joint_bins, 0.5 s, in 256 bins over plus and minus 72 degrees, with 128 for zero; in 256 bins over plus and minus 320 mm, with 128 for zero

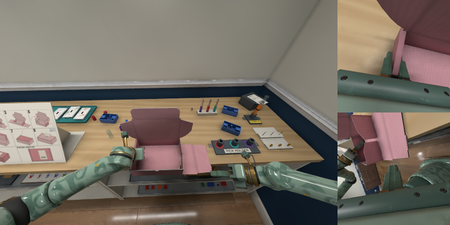R joints 19 77 -60 120 130 -23 -1, 320 -206 41, 24 79 -56, 0 -57 -82, 0. L joints 32 37 -60 120 40 -100 96, 447 153 24, 57 0 -82, 0 -100 1, 9. Torso joints 330. Base. Head -2 43. Camera 151 -3 572, 73 -3 -68, -3 -100 0

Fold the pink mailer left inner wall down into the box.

107 112 143 107 152 117 96 0 128 128 128 128 128 128 128 0 128 128 128 128 128 128
